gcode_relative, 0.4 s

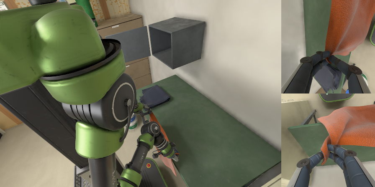R 291 -175 199, 42 0 -91, 3 100 1, 0, tips 0 -6 145, 12 4 146, -12 3 147. L 290 177 209, 67 0 -74, -74 0 -67, 0, tips 0 10 145, 12 -3 146, -12 -3 147. Base. Camera 110 -459 935, 18 76 -63, 91 -36 -18

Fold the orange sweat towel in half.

T1 G91 G1 X25.9 Y-1.1 Z-19.3 A-4.3 B4.7 C12.6 S0.0
T2 G91 G1 X26.2 Y0.0 Z-19.7 A0.0 B2.8 C0.0 S0.1
